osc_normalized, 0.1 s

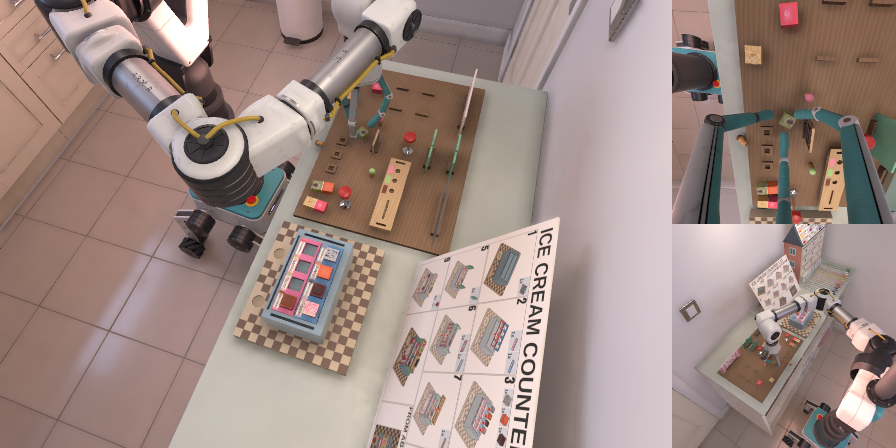R 469 -21 899, 1 0 -100, 92 -40 1, 36, tips 0 -24 199, 21 12 200, -21 12 200. Base. Camera 695 -618 1615, -22 43 -88, 92 39 -4

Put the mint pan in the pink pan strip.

[0.001, 0.000, -0.023, 0.001, 0.001, 0.007, 0.58, 0.000, 0.000, 0.000, 0.000, 0.000, 0.000, 0.000, 0.000, 0.000, 0.000, 0.000, 0.000]
